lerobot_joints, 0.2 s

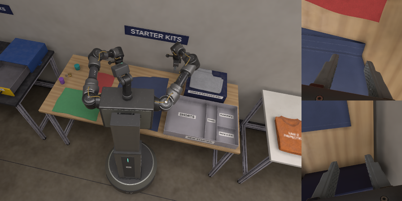R joints 114 35 -125 77 -67 16 -135, 644 -385 229, 17 -4 -98, 98 -6 17, 46. L joints 102 6 -127 69 -60 24 55, 626 136 129, 0 0 -100, 98 -17 0, 46. Torso joints 752. Base. Camera -802 -118 1681, 58 -3 -81, 2 -100 5
{"right_j1.pos": 113.8, "right_j2.pos": 35.0, "right_j3.pos": -125.5, "right_j4.pos": 76.7, "right_j5.pos": -67.1, "right_j6.pos": 15.6, "right_j7.pos": -135.3, "right_grip.pos": 42, "left_j1.pos": 102.4, "left_j2.pos": 6.0, "left_j3.pos": -126.7, "left_j4.pos": 68.6, "left_j5.pos": -60.3, "left_j6.pos": 24.0, "left_j7.pos": 55.0, "left_grip.pos": 42, "t1.pos": 751.6, "forward.pos": 0.0, "left.pos": 0.0, "turn_left.pos": 0.0}

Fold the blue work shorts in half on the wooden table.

{"right_j1.pos": 107.0, "right_j2.pos": 30.9, "right_j3.pos": -125.0, "right_j4.pos": 70.1, "right_j5.pos": -65.6, "right_j6.pos": 17.0, "right_j7.pos": -134.4, "right_grip.pos": 42, "left_j1.pos": 100.0, "left_j2.pos": 4.1, "left_j3.pos": -127.7, "left_j4.pos": 64.6, "left_j5.pos": -59.4, "left_j6.pos": 24.2, "left_j7.pos": 54.0, "left_grip.pos": 42, "t1.pos": 752.5, "forward.pos": 0.0, "left.pos": 0.0, "turn_left.pos": 0.0}
